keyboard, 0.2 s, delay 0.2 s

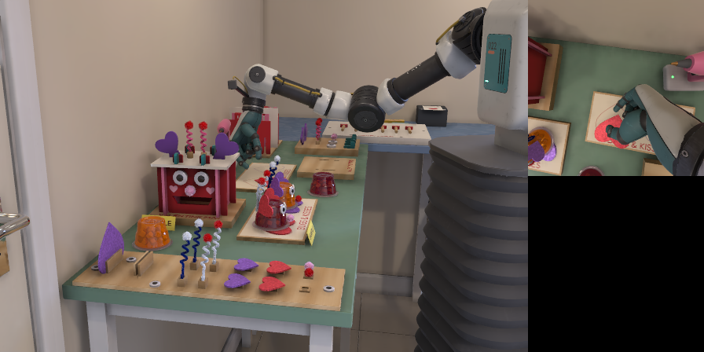R -33 365 1486, 37 71 -60, -72 63 30, 17, tips 15 24 124, 15 70 125, 6 43 74, -10 40 66, -21 39 59. Base. Camera 434, 0 27 96, 100 0 0

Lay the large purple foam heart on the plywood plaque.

-
